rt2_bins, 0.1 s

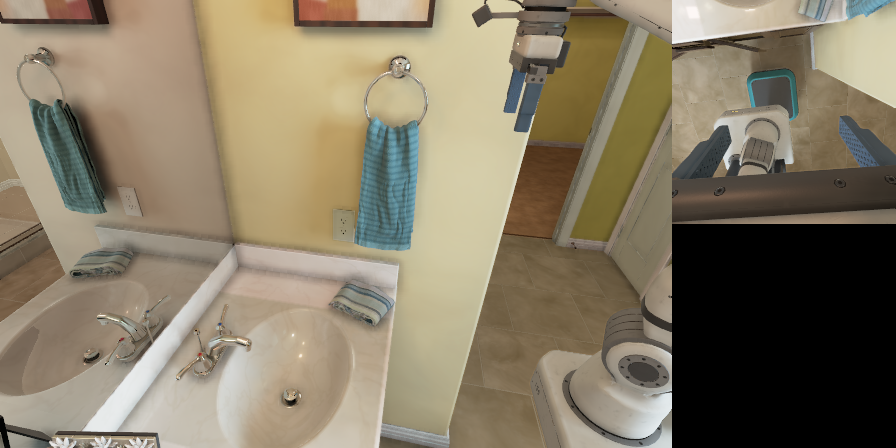R 334 -128 1540, 2 -1 -100, -3 -100 1, 110. Camera 498 548 1694, 18 -84 -51, -98 -21 0

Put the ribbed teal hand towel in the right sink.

0 135 123 127 122 122 116 0
